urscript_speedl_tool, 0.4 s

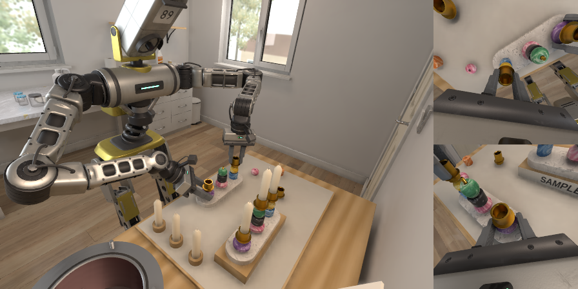R 5 503 594, 78 61 14, 17 0 -98, 45. L 105 439 711, 0 100 0, -99 0 -10, 28. Base. Camera 1372, 4 47 88, 100 -7 0

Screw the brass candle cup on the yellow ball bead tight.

speedl(in_tool([0.000, 0.000, 0.000, 0.00, 0.00, 0.00]), a=5) # right
rq_move(175) # right
speedl(in_tool([0.000, -0.001, -0.002, 0.00, -0.01, 2.06]), a=5) # left
rq_move(255) # left
set_base([0.000, 0.000, 0.000])
